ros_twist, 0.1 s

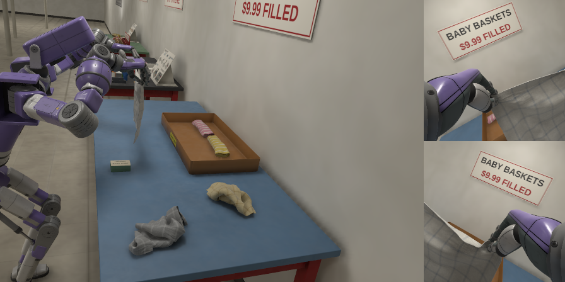R 520 -131 371, 50 27 -82, 83 11 55, 0, tips 15 36 125, 21 49 125, 2 49 126, -13 47 122. L 516 181 372, 47 -25 -85, -86 8 -50, 0, tips 14 -48 122, 22 -55 126, 3 -53 123, -13 -50 122. Base. Camera 309 -1521 694, 34 86 -37, 94 -32 12

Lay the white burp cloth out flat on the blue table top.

right_twist: {linear: {x: 0.000, y: 0.000, z: 0.000}, angular: {x: 0.00, y: 0.00, z: 0.00}}
right_gripper: {position: 0.000}
right_thumb: {thumb_x: 0.000, thumb_y: 0.000, thumb_z: 0.000}
right_index: {index_x: 0.000, index_y: 0.000, index_z: 0.000}
right_middle: {middle_x: 0.000, middle_y: 0.000, middle_z: 0.000}
right_ring: {ring_x: 0.000, ring_y: 0.000, ring_z: 0.000}
left_twist: {linear: {x: 0.000, y: 0.000, z: 0.000}, angular: {x: 0.00, y: 0.00, z: 0.00}}
left_gripper: {position: 0.000}
left_thumb: {thumb_x: 0.000, thumb_y: 0.000, thumb_z: 0.000}
left_index: {index_x: 0.000, index_y: 0.000, index_z: 0.000}
left_middle: {middle_x: 0.000, middle_y: 0.000, middle_z: 0.000}
left_ring: {ring_x: 0.000, ring_y: 0.000, ring_z: 0.000}
cmd_vel: {linear: {x: -0.065, y: 0.045}, angular: {z: 0.00}}
